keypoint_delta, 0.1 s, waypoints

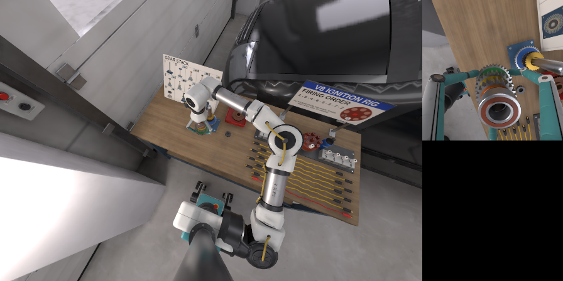R -60 751 362, 0 100 0, 92 0 39, 74, tips 0 -41 198, 40 24 199, -37 22 199. Camera 925, 0 93 36, 100 0 0

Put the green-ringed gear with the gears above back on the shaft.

R518421549515501508488500496t500539489i448469480m549470481
